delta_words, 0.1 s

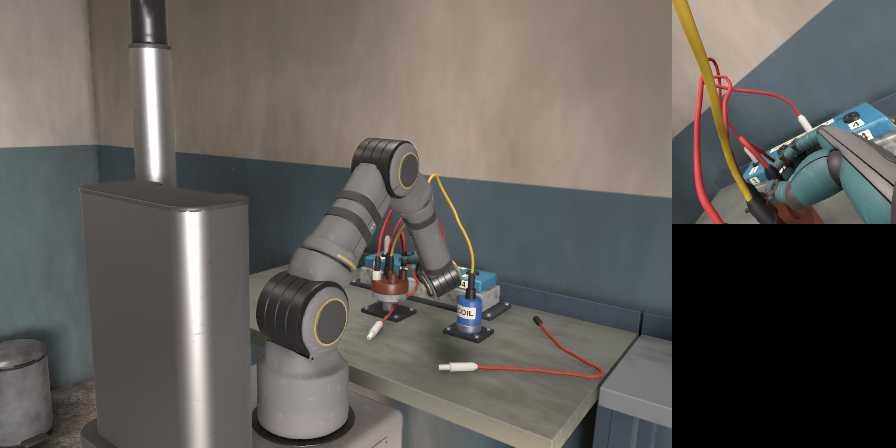R 167 328 1254, -65 15 75, 76 2 65, 9, tips 12 30 103, 18 51 105, 3 51 105. Base. Camera 463, 0 19 98, 100 -1 0

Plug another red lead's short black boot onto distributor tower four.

R left 1 down 1 close 8t501511496i499494498m500496498 B500500500
